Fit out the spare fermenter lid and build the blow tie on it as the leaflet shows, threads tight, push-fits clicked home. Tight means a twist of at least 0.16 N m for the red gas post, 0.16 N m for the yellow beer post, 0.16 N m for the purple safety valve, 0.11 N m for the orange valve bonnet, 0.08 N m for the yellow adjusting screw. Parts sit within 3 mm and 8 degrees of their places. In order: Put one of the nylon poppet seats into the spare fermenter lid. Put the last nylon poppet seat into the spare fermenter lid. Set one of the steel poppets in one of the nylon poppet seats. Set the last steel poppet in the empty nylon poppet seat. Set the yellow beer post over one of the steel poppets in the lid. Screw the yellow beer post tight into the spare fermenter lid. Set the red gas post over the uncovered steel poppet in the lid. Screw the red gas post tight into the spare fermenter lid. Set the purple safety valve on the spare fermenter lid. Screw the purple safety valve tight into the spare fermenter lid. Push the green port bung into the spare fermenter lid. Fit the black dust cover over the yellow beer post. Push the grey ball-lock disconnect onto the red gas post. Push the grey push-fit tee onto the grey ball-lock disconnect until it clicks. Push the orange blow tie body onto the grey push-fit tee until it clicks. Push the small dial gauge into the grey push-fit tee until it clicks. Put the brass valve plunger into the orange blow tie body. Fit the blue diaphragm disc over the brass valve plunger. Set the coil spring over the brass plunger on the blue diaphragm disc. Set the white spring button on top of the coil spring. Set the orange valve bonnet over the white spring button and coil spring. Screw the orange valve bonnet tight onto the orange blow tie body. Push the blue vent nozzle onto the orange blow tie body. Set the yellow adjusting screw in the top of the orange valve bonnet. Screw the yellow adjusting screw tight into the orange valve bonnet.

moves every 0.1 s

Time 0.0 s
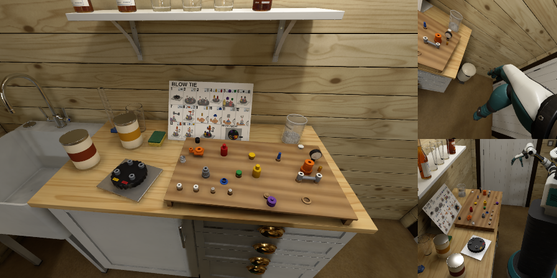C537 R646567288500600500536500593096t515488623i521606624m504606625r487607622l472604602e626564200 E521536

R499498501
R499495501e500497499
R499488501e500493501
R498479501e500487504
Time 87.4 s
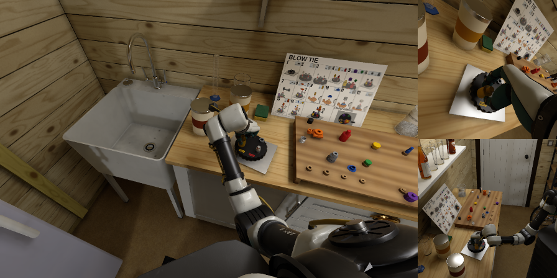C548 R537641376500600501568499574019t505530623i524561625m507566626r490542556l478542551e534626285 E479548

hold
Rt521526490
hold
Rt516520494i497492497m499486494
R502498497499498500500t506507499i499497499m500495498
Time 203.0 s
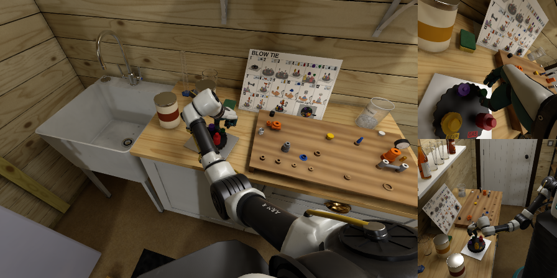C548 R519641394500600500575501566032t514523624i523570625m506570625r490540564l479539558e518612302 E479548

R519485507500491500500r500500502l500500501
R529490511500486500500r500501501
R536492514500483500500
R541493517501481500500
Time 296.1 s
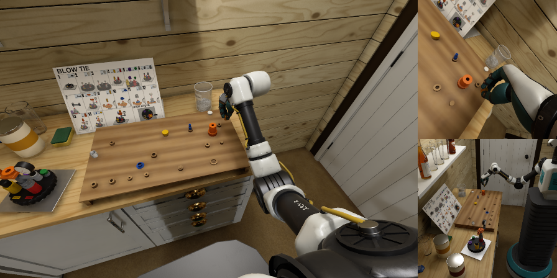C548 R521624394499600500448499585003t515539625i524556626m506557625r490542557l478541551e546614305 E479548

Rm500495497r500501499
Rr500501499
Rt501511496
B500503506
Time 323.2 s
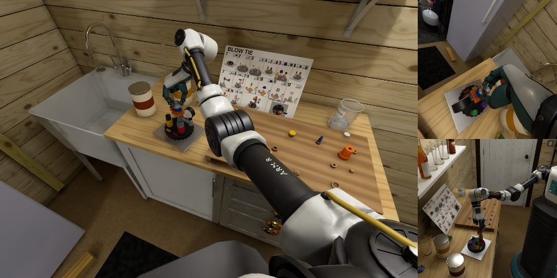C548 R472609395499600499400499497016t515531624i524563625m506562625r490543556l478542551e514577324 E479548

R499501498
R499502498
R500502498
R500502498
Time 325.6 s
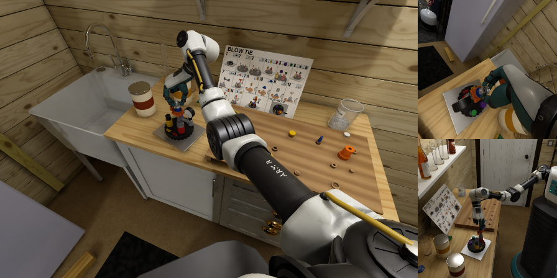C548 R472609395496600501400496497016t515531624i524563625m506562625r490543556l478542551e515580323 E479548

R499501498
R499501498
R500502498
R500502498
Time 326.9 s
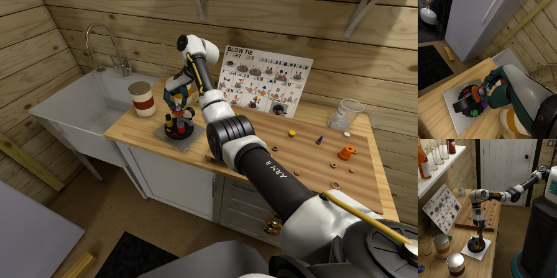C548 R472612395496600501400497497020t515529625i524565625m506564625r490543556l478542551e515581323 E479548

R500498498t500493500i500508500m500508500r500498504l500498504
R500496498t500495500i500504500m500506500r500499504l500499503
R500487498m500503500r500500505l501498506
R501475498r500499505
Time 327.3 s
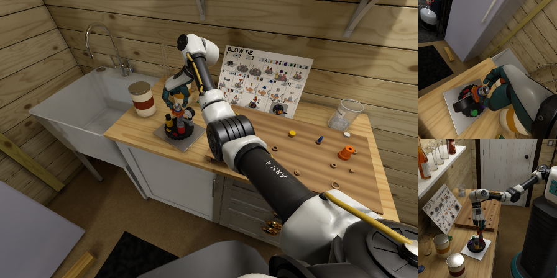C548 R472610395496600501400496497033t515523625i524571625m506571625r490542560l478540555e515580323 E479548

R510467498r500499505l501499504
R520467497t500499500i500501501m500501500r500499503
R525477497500504500500r500500502
R526491497500509500500i500501500l500500501
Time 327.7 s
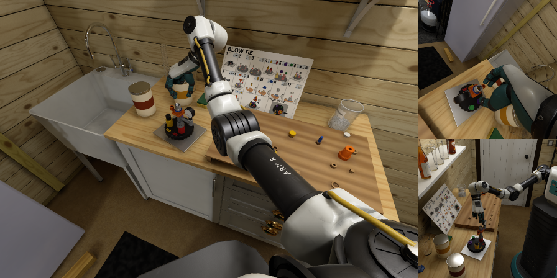C548 R479599395496600502400496499034t515522625i524572626m506572625r490540565l479539559e519579325 E479548

R531503497499514499500r500500501
R538506497499516499500
R547509497499517500500
R553510496500517500500
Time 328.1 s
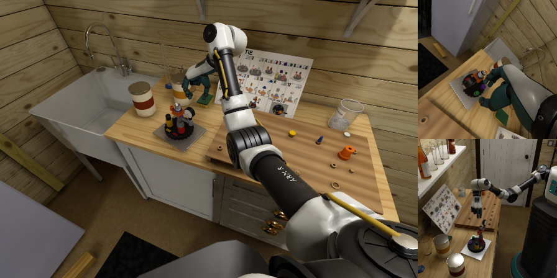C548 R495601394497600502402497521035t515522625i524572625m506572625r490540566l479539560e530591322 E479548

R556511496500517500500
R555511496499517500500
R555511496499517500500
R554511496499517500500
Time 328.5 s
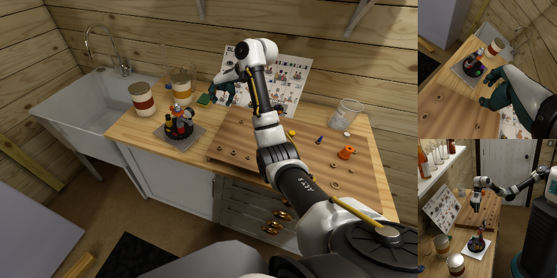C548 R517606393497600502410497544035t515522625i524572625m506572625r490540566l479539560e550600317 E479548

R554511496500517500500
R555511496500517499500
R556511496500517499500
R555510497499517500500
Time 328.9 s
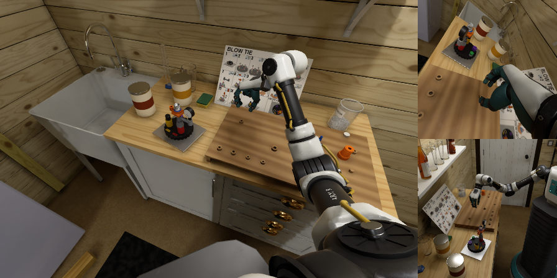C548 R540612392498600502424497565035t515522625i524572625m506572625r490540566l479539560e572602309 E479548

R555510497499517500500
R555510496500517500500
R555511496500517500500
R555511496500517500500
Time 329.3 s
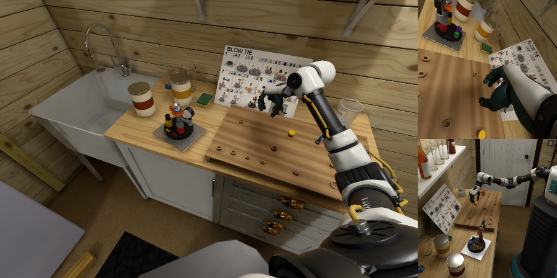C548 R563617391498600501442498581035t515522625i524572625m506572625r490540566l479539560e594596298 E479548

R555511497500517499500
R555510497500517499500
R555510497500517500500
R556511496500517500500
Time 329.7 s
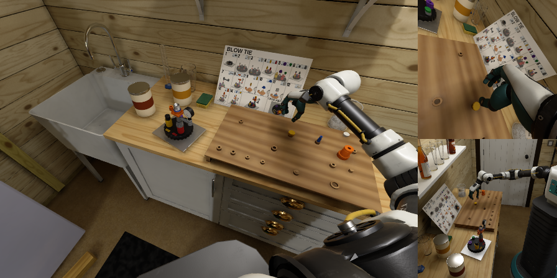C548 R586622390499600501463498593035t515522625i524572625m506572625r490540566l479539560e609582289 E479548

R556511496500517500500
R555510497500517499500
R555510497499518499500
R555511497499518499500
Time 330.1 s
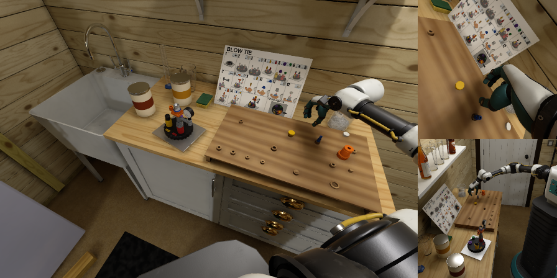C548 R610627390500600501487499599035t515522625i524572625m506572625r490540566l479539560e615568285 E479548

R555511496500517500500
R555511496500517500500
R555510496500517499500
R553511496500517499500
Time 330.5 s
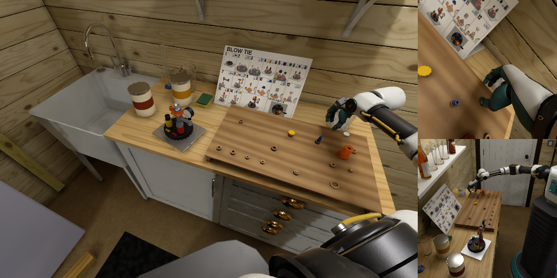C548 R633632389499600501512499599035t515522625i524572625m506572625r490540566l479539560e614574286 E479548

R547510496500517499500
R539509496499515499500
R526512497499509499500
R514515498
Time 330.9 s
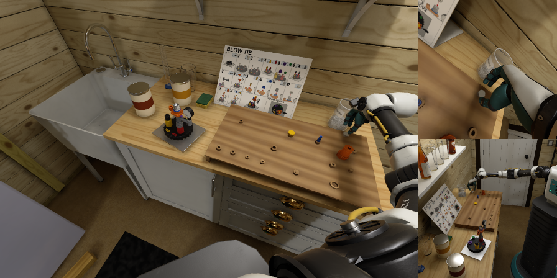C548 R651637388499600500531500595035t515522625i524572625m506572625r490540566l479539560e606582293 E479548

R504510498
R499502498500500499500
hold
hold
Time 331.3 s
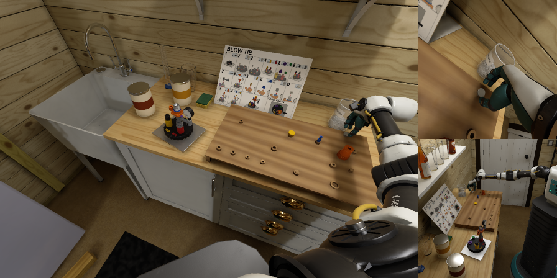C548 R652640388500600500532500595035t515522625i524572625m506572625r490540566l479539560e603584295 E479548

hold
R498498498
hold
hold
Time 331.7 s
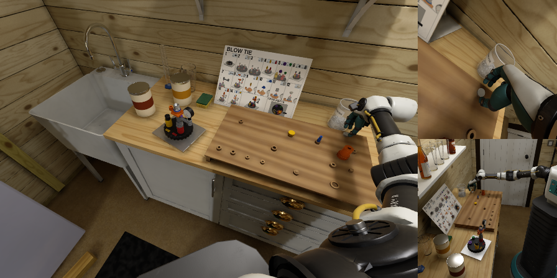C548 R652640388500600500532500595035t515522625i524572625m506572625r490540566l479539560e603584296 E479548

hold
hold
hold
R496497497
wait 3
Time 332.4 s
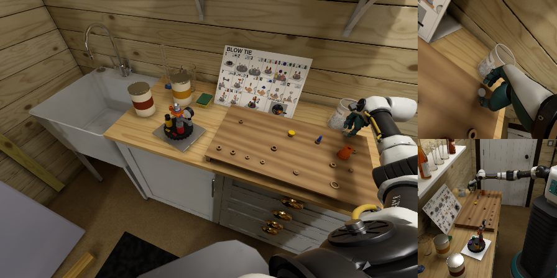C548 R652640388500600500532500595035t515522625i524572625m506572625r490540566l479539560e604584295 E479548

R498501497
R498505497
R497508497
R497507497t500506500i500495500m500495500
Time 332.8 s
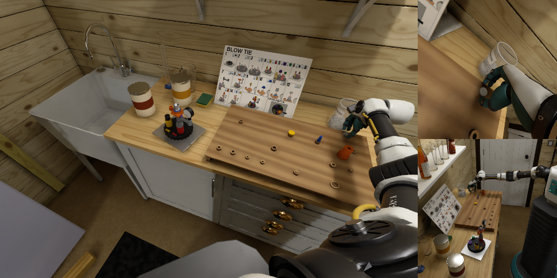C548 R652643388500600500532500595034t515522625i524572625m506572625r490540566l479539560e603585296 E479548

R497505497
R498502497t500505500i500495500m500495500
Rt500505500i500495500m500495500
Rt500505500i500495500m500495500
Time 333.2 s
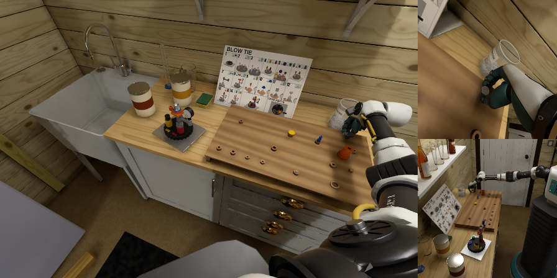C548 R652645387500600500532500595020t515529625i524565625m506565626r490540566l479539560e602586296 E479548

Ri500495500m500495500
Rt500501500i500499500m500499500
Rt500506498i499498499m500498498r500500499l500500499
Rt501511497i499497499m500496498r500500497l501500498
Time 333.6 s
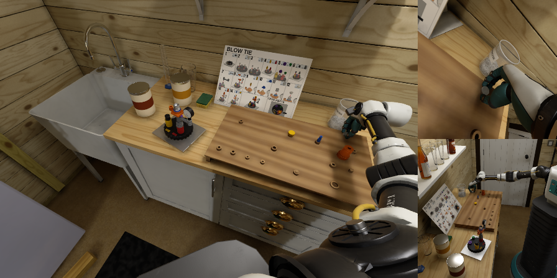C548 R652645387500600500532500595018t515530625i524563625m506563625r490540565l479539559e602586296 E479548

Rt501513496i499495498m500494497l501500497
R498497498t501511497m500494498r500500497
R497491498t501511497i499494498r500500497l501500497
R497485498r500500497
